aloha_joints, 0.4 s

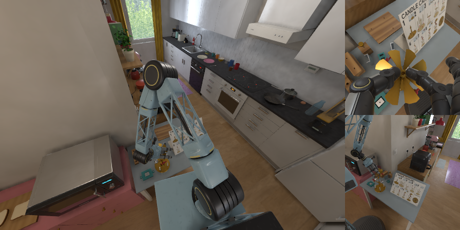R joints -13 54 34 138 76 -64 84, 470 178 353, 46 -38 -81, -58 -81 5, 9, tips 0 -16 175, 30 95 176, 0 16 177, -30 107 171. Torso joints 886. Base. Camera 17 184 1237, 66 -17 -73, -25 -97 0
[-0.224, 0.942, 0.587, 2.406, 1.325, -1.112, 1.473, 0.06, 0.000, -0.016, 0.175, 0.030, 0.095, 0.176, 0.000, 0.016, 0.177, -0.030, 0.107, 0.171, 0.886, 0.000, 0.000, 0.000]

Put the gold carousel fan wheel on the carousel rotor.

[-0.230, 0.962, 0.578, 2.399, 1.311, -1.117, 1.486, 0.00, 0.000, -0.004, 0.170, 0.030, 0.095, 0.176, 0.000, -0.003, 0.169, -0.030, 0.108, 0.170, 0.886, 0.000, 0.000, 0.000]
